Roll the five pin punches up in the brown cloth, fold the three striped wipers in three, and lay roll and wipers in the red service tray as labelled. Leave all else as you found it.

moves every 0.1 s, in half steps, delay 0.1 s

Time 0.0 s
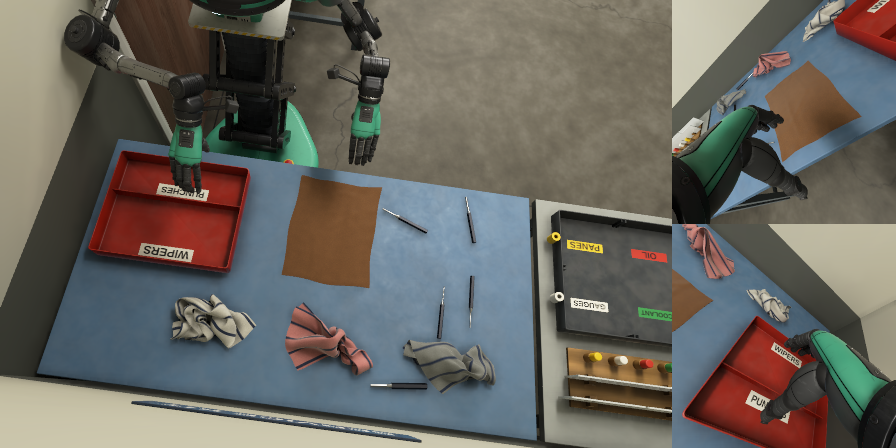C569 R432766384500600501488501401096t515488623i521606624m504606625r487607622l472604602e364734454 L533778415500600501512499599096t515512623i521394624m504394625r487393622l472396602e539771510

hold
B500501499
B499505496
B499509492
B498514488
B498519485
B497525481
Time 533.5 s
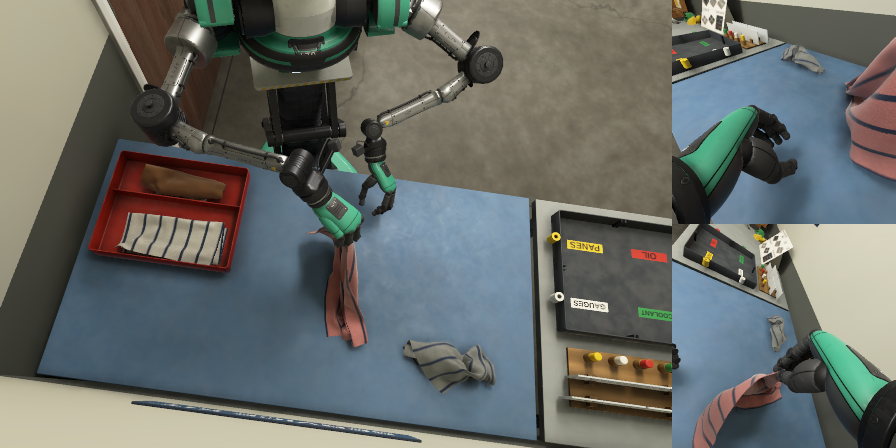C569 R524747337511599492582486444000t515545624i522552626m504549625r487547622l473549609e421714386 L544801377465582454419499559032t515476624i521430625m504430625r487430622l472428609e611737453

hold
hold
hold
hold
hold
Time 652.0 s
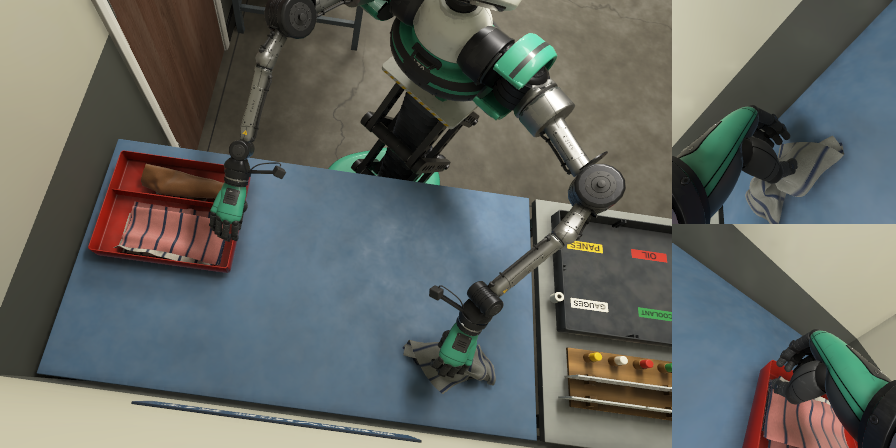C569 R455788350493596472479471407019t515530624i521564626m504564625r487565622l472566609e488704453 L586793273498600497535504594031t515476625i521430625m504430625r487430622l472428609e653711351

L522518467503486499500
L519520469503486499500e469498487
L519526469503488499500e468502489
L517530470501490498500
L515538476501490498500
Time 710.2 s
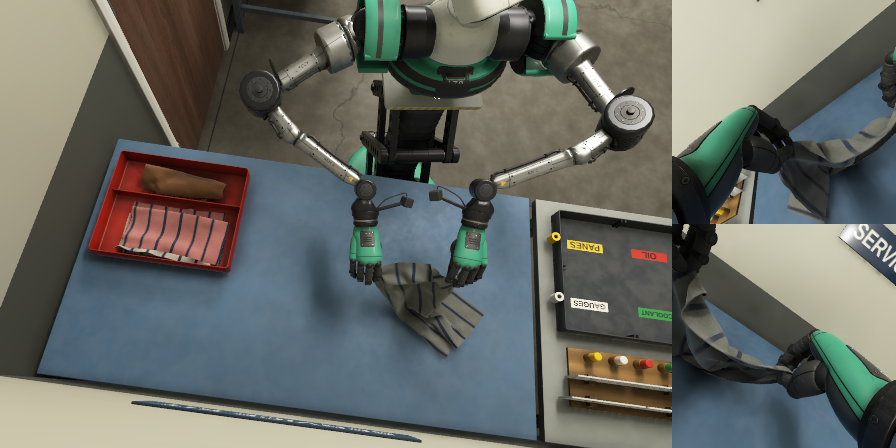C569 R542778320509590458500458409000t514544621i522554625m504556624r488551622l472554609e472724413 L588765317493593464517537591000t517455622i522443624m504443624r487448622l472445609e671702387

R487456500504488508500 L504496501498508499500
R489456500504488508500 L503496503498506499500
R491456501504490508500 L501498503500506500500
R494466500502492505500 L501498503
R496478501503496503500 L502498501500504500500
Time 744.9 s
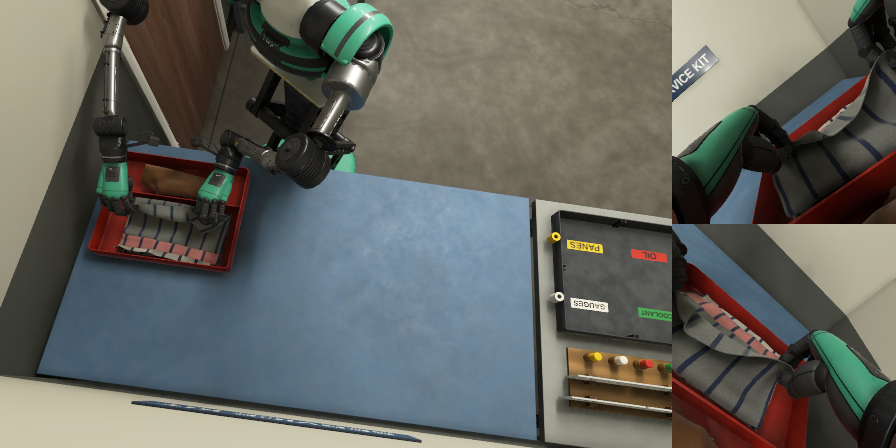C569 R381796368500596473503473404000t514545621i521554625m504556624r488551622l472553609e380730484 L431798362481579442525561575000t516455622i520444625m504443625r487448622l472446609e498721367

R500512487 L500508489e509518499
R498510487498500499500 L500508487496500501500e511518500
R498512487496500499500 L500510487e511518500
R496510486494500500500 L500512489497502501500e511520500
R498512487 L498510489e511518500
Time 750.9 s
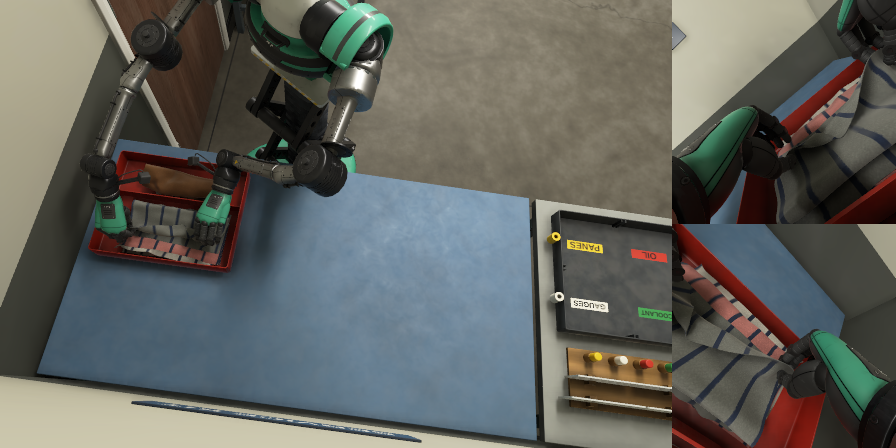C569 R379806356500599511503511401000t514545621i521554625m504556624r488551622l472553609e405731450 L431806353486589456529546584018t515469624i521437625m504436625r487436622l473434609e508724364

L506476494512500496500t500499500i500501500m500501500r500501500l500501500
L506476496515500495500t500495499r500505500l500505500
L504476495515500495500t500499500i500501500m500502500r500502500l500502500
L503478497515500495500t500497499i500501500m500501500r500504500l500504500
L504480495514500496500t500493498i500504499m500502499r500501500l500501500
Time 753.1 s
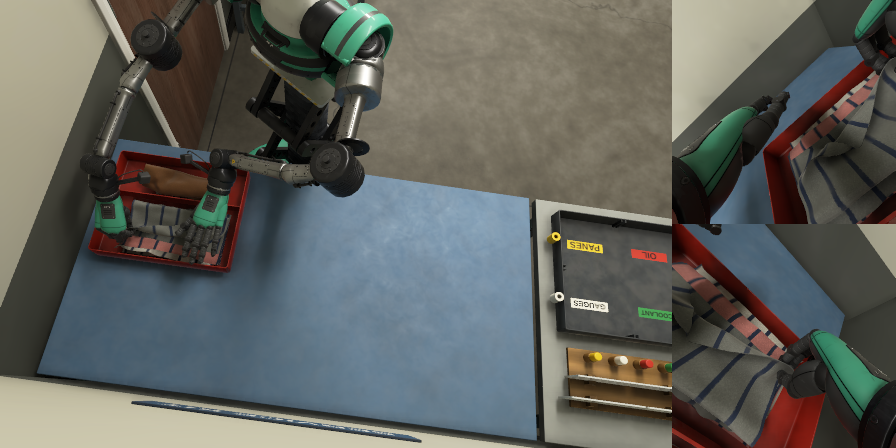C569 R379806356500599511503511401000t514545621i521554625m504556624r488551622l472553609e405731450 L433798352491596474531528591028t560398575i526358599m504354609r482358600l460383592e516717361

Lt498515510i491540526m499540518r501522514l500504503
Lt488528513i491570526m500587504r504571512l505535515
Lt476539507i496573513m502591466r506593478l514572500
Lt469542496i500552500m503556449r506570453l516569468
Lt477528494i501526496r503527455l507539457
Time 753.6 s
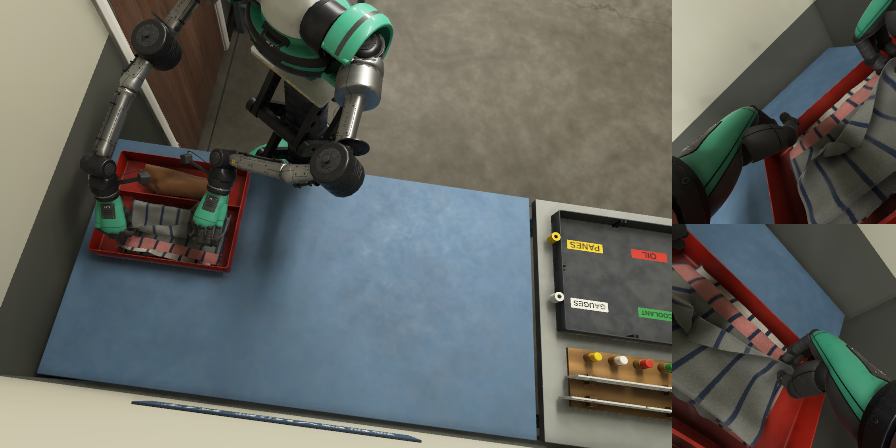C569 R379806356500599511503511401000t514545621i521554625m504556624r488551622l472553609e405731450 L433798352491596474531528591000t541432588i517436628m505449597r488449600l473440599e516717361

Lt488516497i500509498l505509475
Lt494504497i500505499m500501497r500500492l503500493
Lt498502498i500502499l501500496
Lt498502499i500502499
Lt498502499
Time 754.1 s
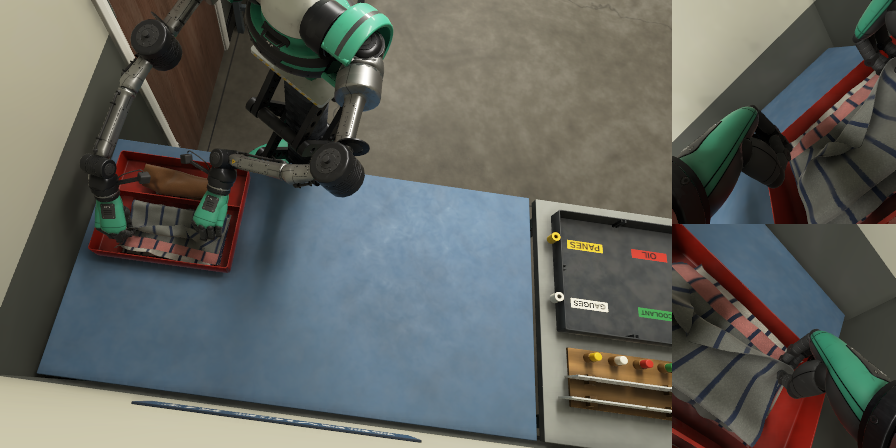C569 R379806356500599511503511401000t514545621i521554625m504556624r488551622l472553609e405731450 L433798352491596474531528591000t523454581i517452624m506456575r490460566l478461561e516717361

L498498499501500498500
L496500499502500494500
L491502497501498490500
L486504497503498486500e470492507
L486506497503498484500
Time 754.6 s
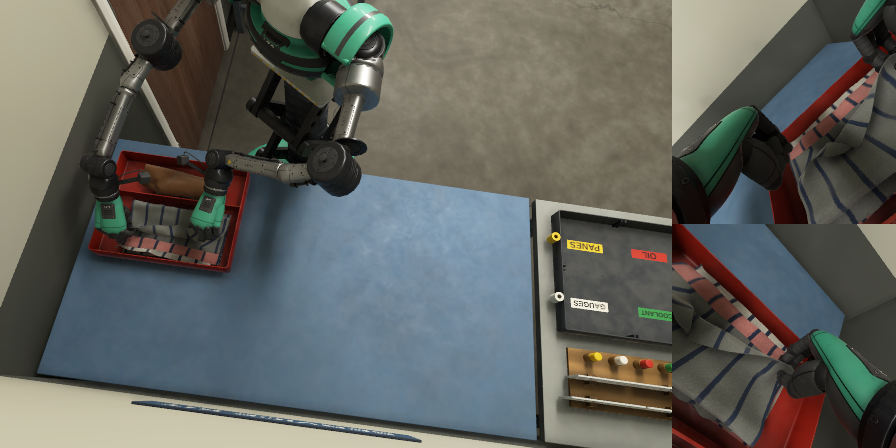C569 R379806356500599511503511401000t514545621i521554625m504556624r488551622l472553609e405731450 L432798351496597474532525591000t521456580i517452624m506456575r490460566l478461560e514717361

L487508495503500484500
L489512496503500484500
L490512499503498484500
L493514502
L496518501502500494500
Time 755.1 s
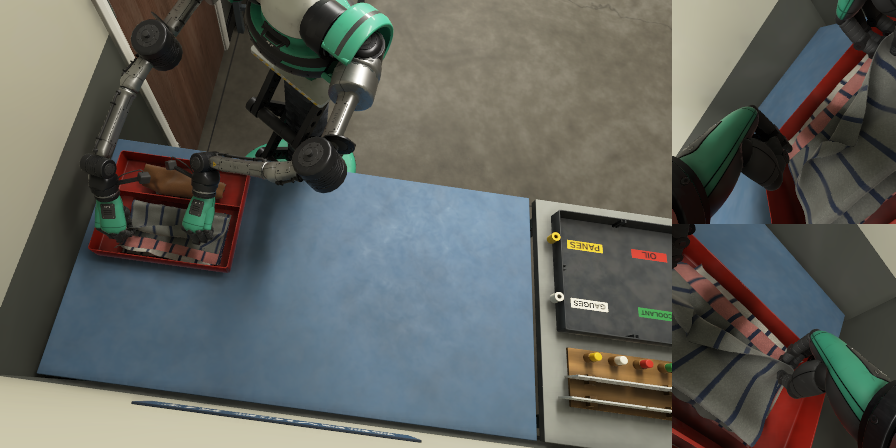C569 R379806356500599511503511401000t514545621i521554625m504556624r488551622l472553609e405731450 L429801350510597478534518592000t521456580i517452624m506456575r490460566l478461560e507717363

L498520499501500498500
L500522500
L499518502
L500512500
L500504500
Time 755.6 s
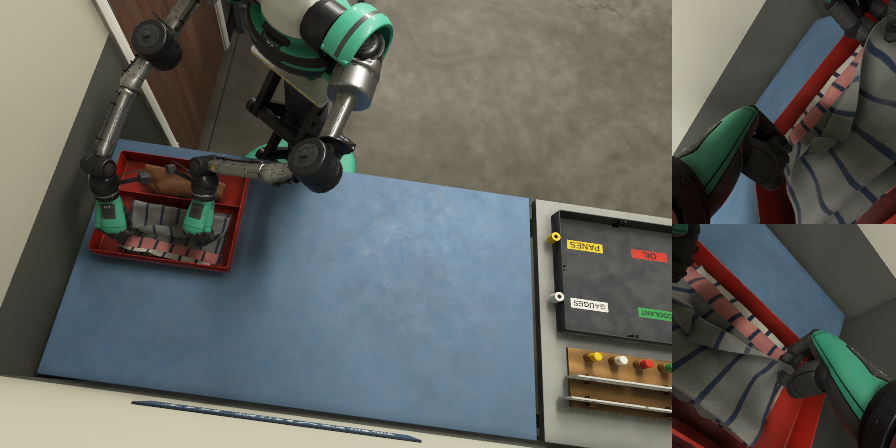C569 R379806356500599511503511401000t514545621i521554625m504556624r488551622l472553609e405731450 L429806350511597478534517592000t521456580i517452624m506456575r490460566l478461560e504720364

hold
L500500500
L500500500
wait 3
L498502499500502500500
L496506499
L496508499501502503500
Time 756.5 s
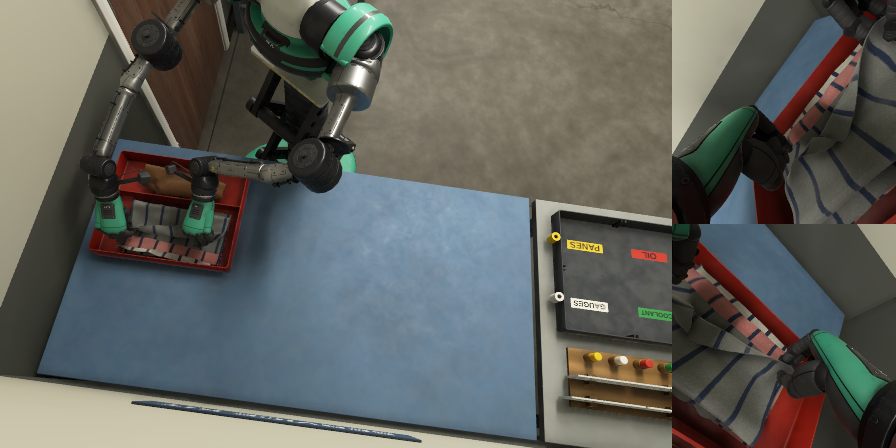C569 R379806356500599511503511401000t514545621i521554625m504556624r488551622l472553609e405731450 L429807350511597478534517592000t521456580i517452624m506456575r490460566l478461560e504721364

L496508499501502503500
L497508497
L496508499500504500500
L498508499
L499508497499502502500e500498500
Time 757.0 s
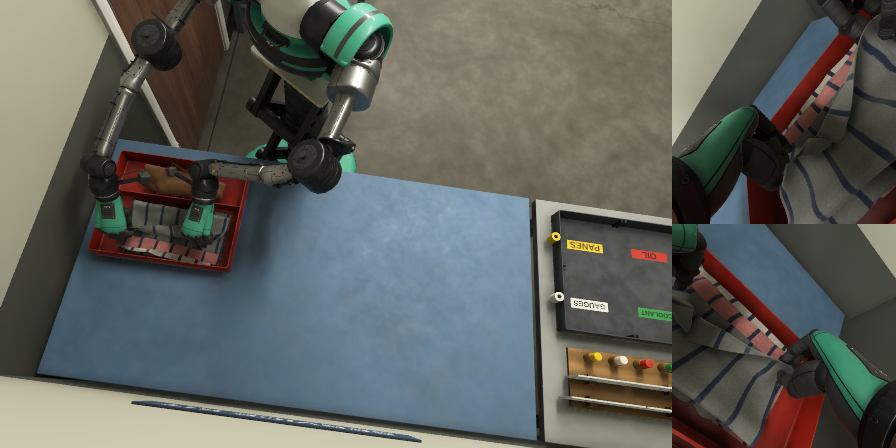C569 R379806356500599511503511401000t514545621i521554625m504556624r488551622l472553609e405731450 L428809350509597478537517591000t521456580i517452624m506456575r490460566l478461560e504722365

L500508500e497498501
L500506500
L499508502
L500510500
L500510500
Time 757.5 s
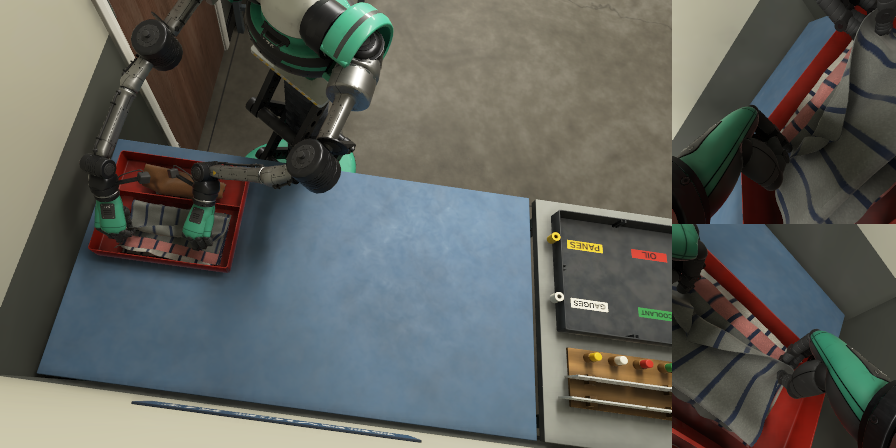C569 R379806356500599511503511401000t514545621i521554625m504556624r488551622l472553609e406731450 L427812350508597478537517591000t521456580i517452624m506456575r490460566l478461560e503723365

L500508500
L500508500
L502508501
L500500500
hold
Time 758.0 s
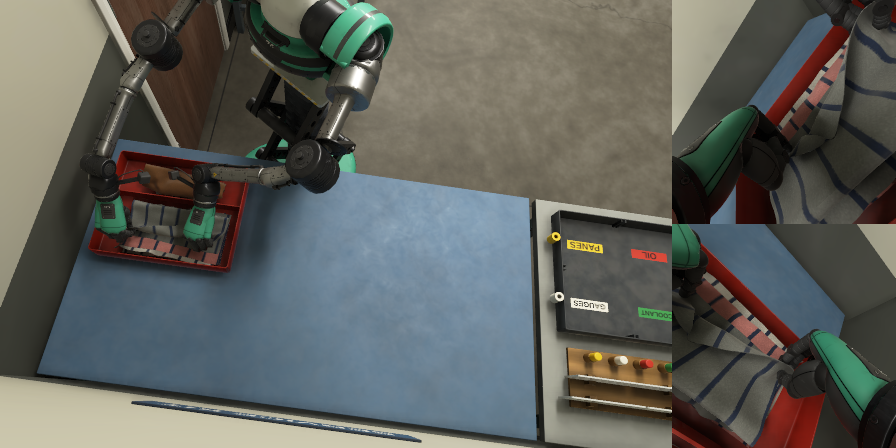C569 R379806356500599511503511401000t514545621i521554625m504556624r488551622l472553609e406731450 L427813349508597478537517591000t521456580i517452624m506456575r490460566l478461560e503724365

L500498500i500501500
hold
Li500502499
Li500501500
hold
hold
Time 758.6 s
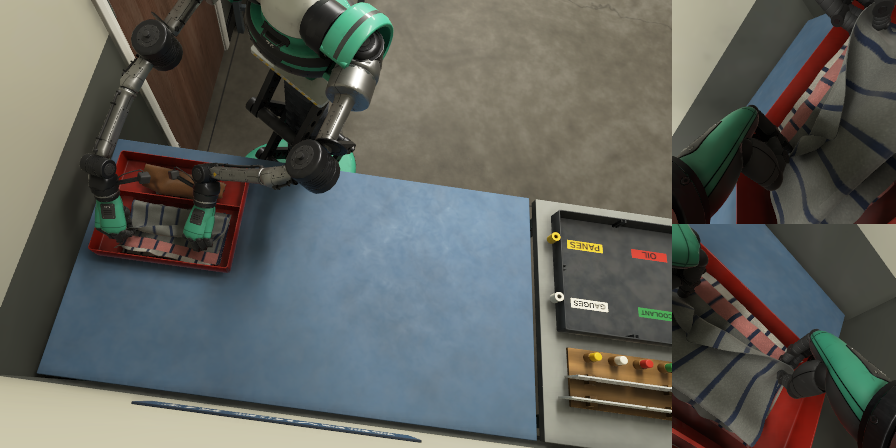C569 R379806356500599511503511401000t514545621i521554625m504556624r488551622l472553609e406731450 L427813349508597478537517591000t521456580i517453624m506456575r490460566l478461560e503724365

Li500499500
hold
L499500502
Li500501500
L500502500i500503499
Li500503499
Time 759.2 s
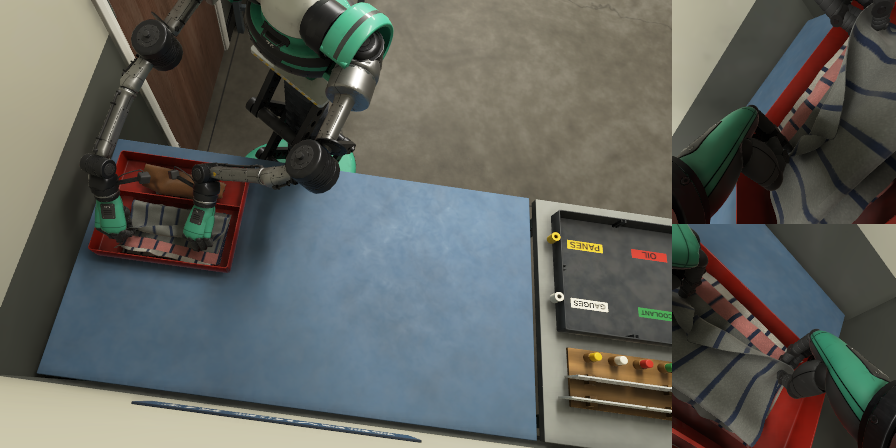C569 R379806356500599511503511401000t514545621i521554625m504556624r488551622l472553609e406731450 L427813350508597478537517591000t521456580i517453624m506456575r490460566l478461560e503724365

L503502499i500501499
L505502498
L506502496i500502499
L506502494
L507502492i500502499
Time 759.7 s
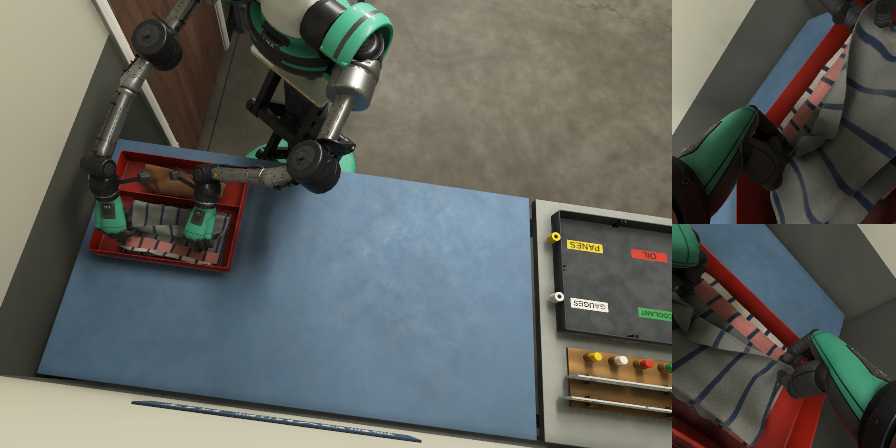C569 R379806357500599511503511401000t514545621i521554625m504556624r488551622l472553609e406731450 L428813349508597478537517591000t521456580i518455623m506456575r490460566l478461560e503724365

L510502491i500502499
L510502489
L510500491i500501500
L509500493
L509502493
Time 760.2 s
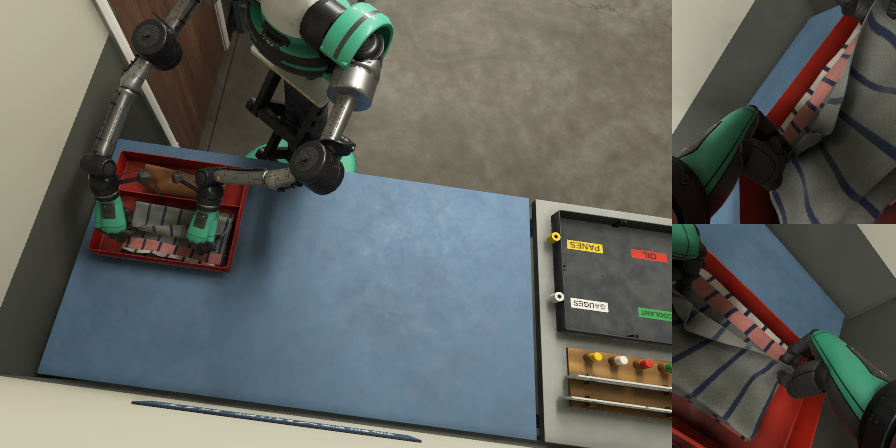C569 R379806357500599511503511401000t514545621i521554625m504556624r488551622l472553609e406731450 L430814347508597478537517591000t521456580i519459621m506456575r490460566l478461560e506724364

L507502492
L508502494
L508502494
L508502494
L508502494i500498501
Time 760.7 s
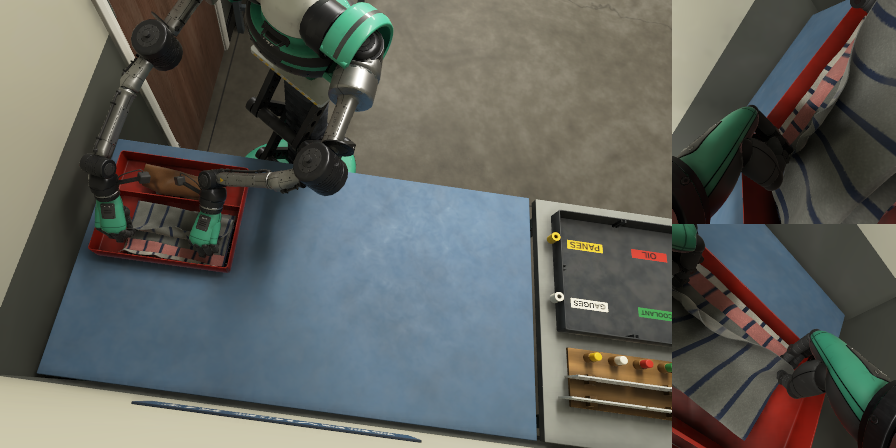C569 R379806357500599511503511401000t514545621i521554625m504556624r488551622l472553609e406731450 L432814345508597478537517591000t521456580i519460621m506456575r490460566l478461560e508723364

L508502494
L508502494i500497501
L508502494i499497501
L508502494
L508502496
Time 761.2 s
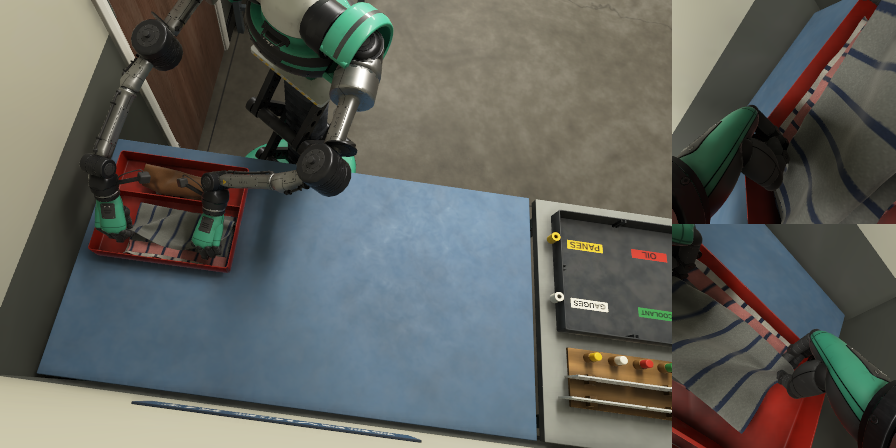C569 R379806357500599511503511401000t514545621i522554625m504556624r488551622l472553609e406731450 L434814344508597478537517591000t521456580i519459621m506456575r490460566l478461560e509723363

hold
L503502499
hold
Li500499500
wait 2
L499502502i500500501
L497500503i500501500
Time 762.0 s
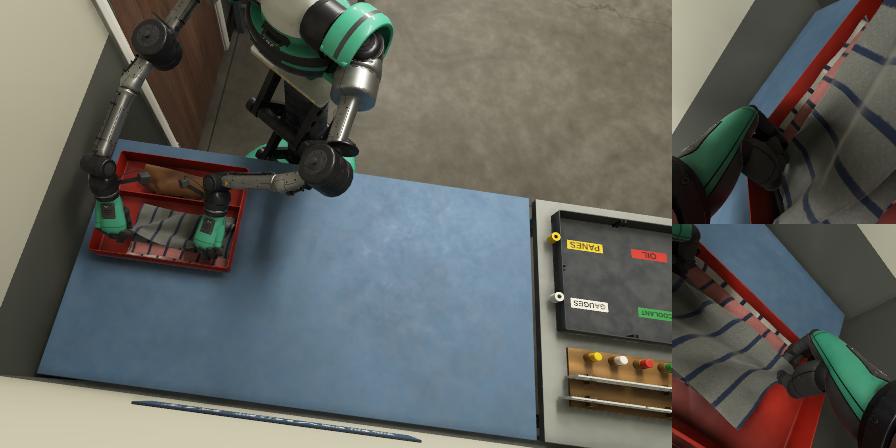C569 R379806356500599511503511401000t514545621i522554625m504556624r488551622l472553609e406731450 L435814343508597478537517591000t521456580i519459621m506456575r490460566l478461560e510723363

L496502505
L494502506
L493502508
L490502509
L490502509
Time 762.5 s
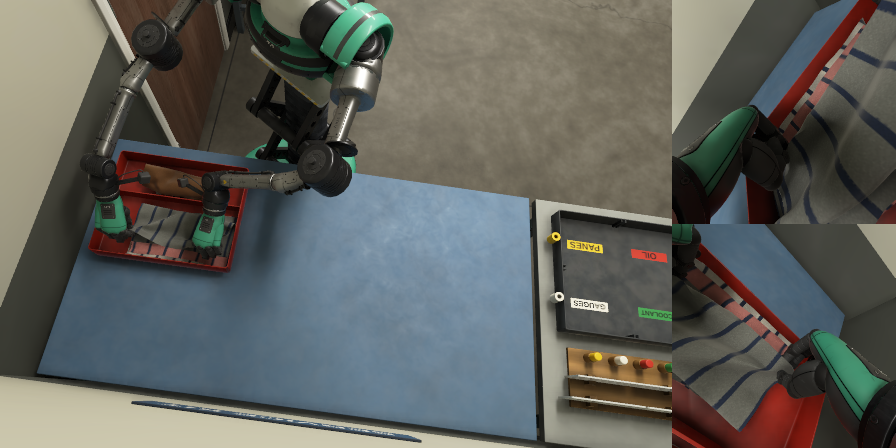C569 R379806356500599511503511401000t514545621i522554625m504556624r488551622l472553609e406731450 L434814345508597478537517591000t521456580i519460621m506456575r490460566l478461560e509723363

L491500507
L493500508
L491502507
L491502507
L490500509
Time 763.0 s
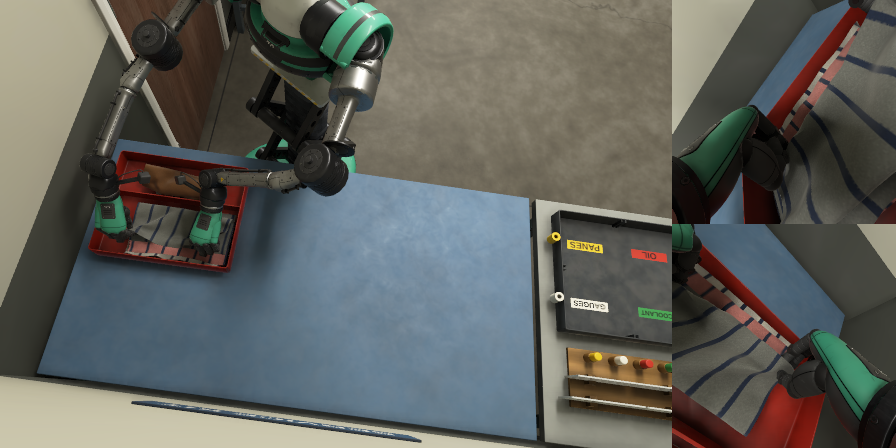C569 R379806356500599511503511401000t514545621i521554625m504556624r488551622l472553609e406731450 L432814346509597478537517591000t521456580i519460621m506456575r490460566l478461560e507724364

L492500510i500501500
L490502509
L491502507
L491500507
L491500507i500500499
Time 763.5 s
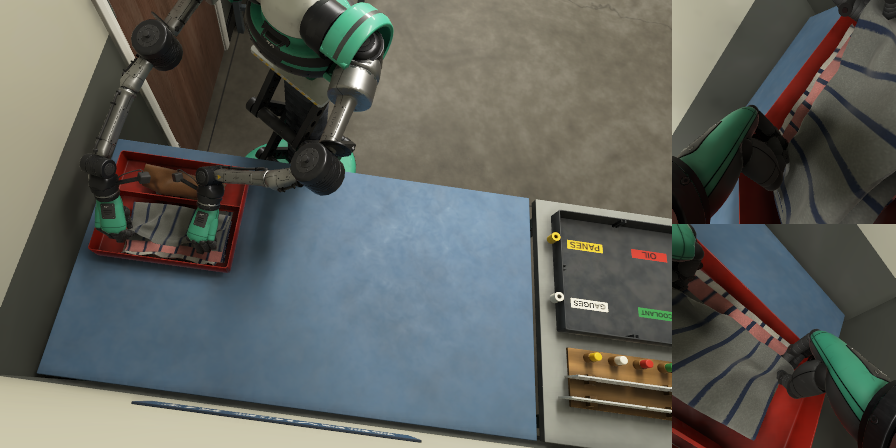C569 R379806356500599511503511401000t514545621i521554625m504556624r488551622l472553609e406731450 L430814348508597478537517591000t521456580i519460621m506456575r490460566l478461560e506725365

L490502509i500499500
L492502510
L493500508i499498501
L493500508
L492502506
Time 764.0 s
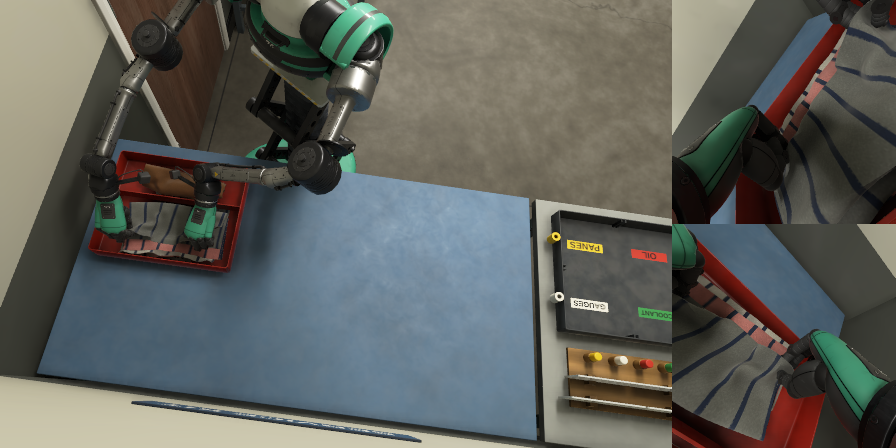C569 R379806357500599511503511401000t514545621i522554625m504556624r488551622l472553609e406731450 L428814350508597478537517591000t521456580i518459621m506456575r490460566l478461560e503725366

L494502506i500501500
hold
hold
Li500501499
hold
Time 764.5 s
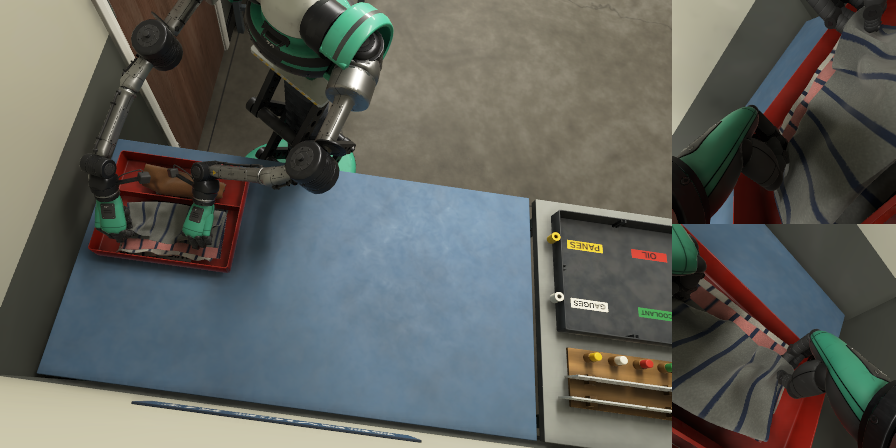C569 R379806356500599511503511401000t514545621i521554625m504556624r488551622l472553609e406731450 L427814351508597478537517591000t521456580i518459622m506456575r490460566l478461560e503726366

Li500502499
hold
Li500502499
L500498500
L500492500
L501484498
L503478499i500499501
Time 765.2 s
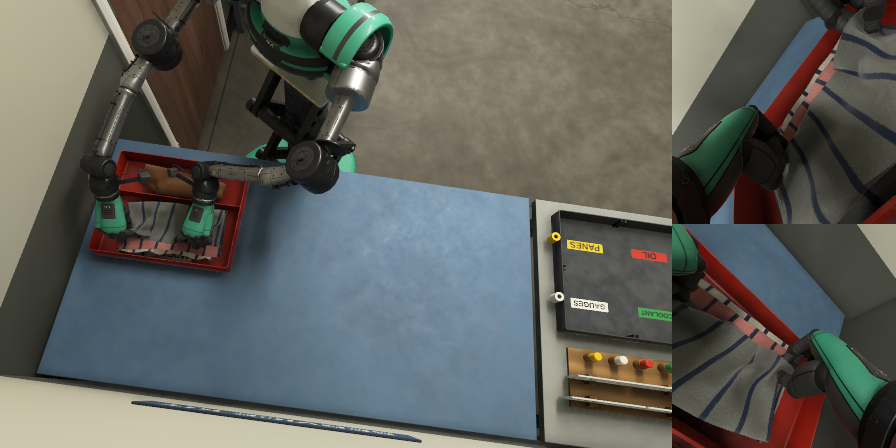C569 R379806356500599511503511401000t514545621i521554625m504556624r488551622l472553609e406731450 L426813351508597478537517591000t521456580i519461620m506456575r490460566l478461560e503725366

L504474499501500504500i499495503
L508472501502502507500i499494503
L513472500501502509500
L514474503501500509500i499497501
L516478503501500509500i499497501
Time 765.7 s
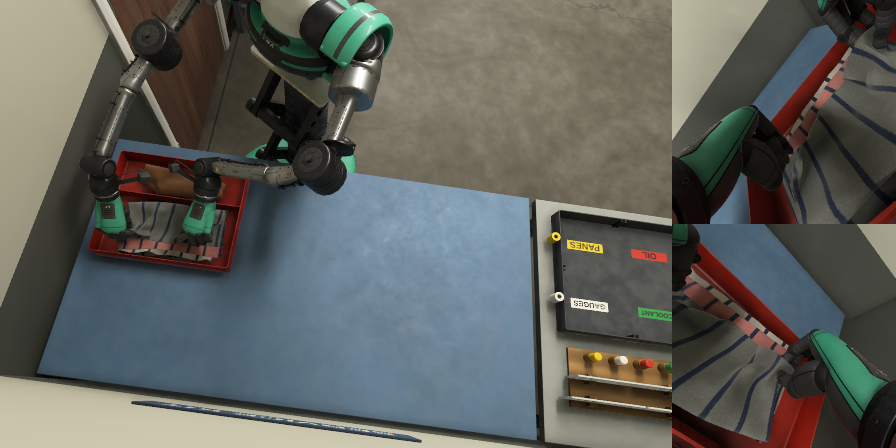C569 R379806356500599511503511401000t514545621i521554625m504556624r488551622l472553609e405731450 L428807351504598479537518591000t521456580i518455624m506456575r490460566l478461560e508722363

L518480504501500509500e527484490
L515484505500500506500
L509490505499500504500
L506496502
hold
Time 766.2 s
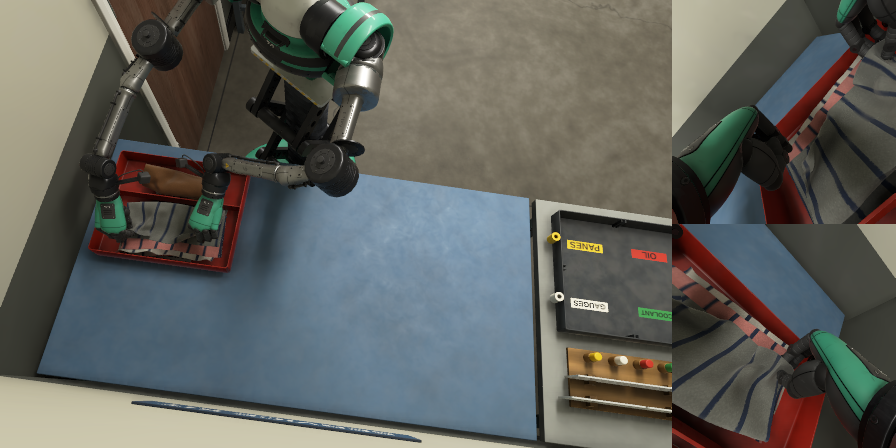C569 R379806356500599511503511401000t514545621i521554625m504556624r488551622l472553609e406731450 L431802352498598479536520591000t521456580i517452625m506456575r490460566l478461560e513720362

hold
hold
Lt500499502i500497501
Lt500500515i499483504m500499511r500501505l500500501
Lt497517537i500469504m499488532r499498526l501503514
Lt495545540i502452499m498459546r498472551l499489539
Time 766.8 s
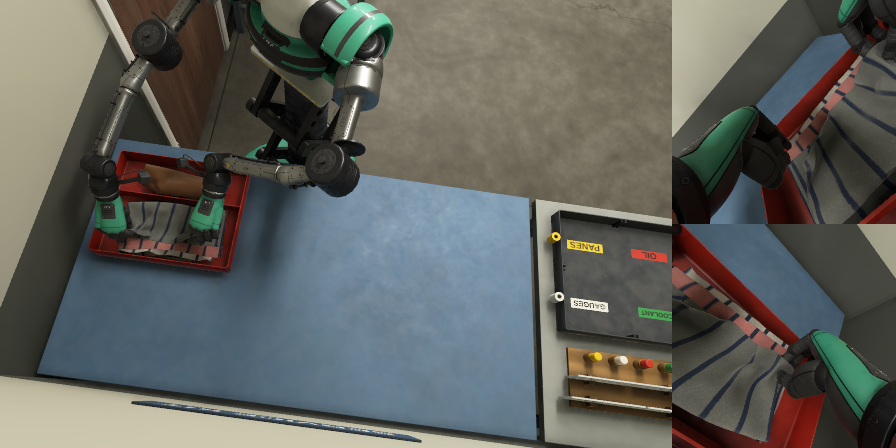C569 R379806356500599511503511401000t514545621i521554625m504556624r488551622l472553609e406731450 L432802352498598479536521591000t520458599i516436628m506455590r489462575l478463564e514719361

Lt495551525i504463497m498446537r498443548l494456546
Lt498538506i503478497m499457516r499444526l494435525
Lt499518498i503487496m500478501r500466504l497451503
Lm500488499r500484498l499475493
Li501495498r500490499
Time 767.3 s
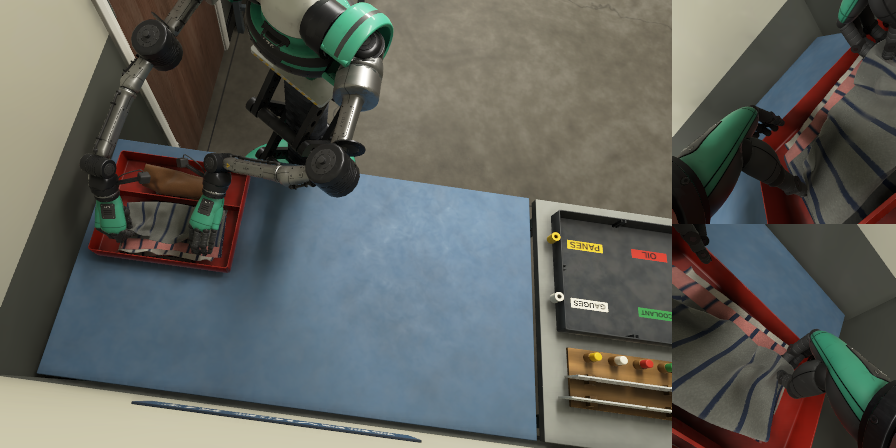C569 R379806356500599511503511401000t514545621i522554625m504556624r488551622l472553609e406731450 L431802352498598479536520591096t515511623i521396624m504398625r488400622l472400604e514719361

Ll499496498
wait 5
L499498502502500501500t500498501i500502501m500503500r500503500l501501501
Lt500495502i500505502
L497498501502500501500t500496501m500505500r500504500l500503502
L497498501504500499500t500497501i500505501m500501500r500506500l500504502
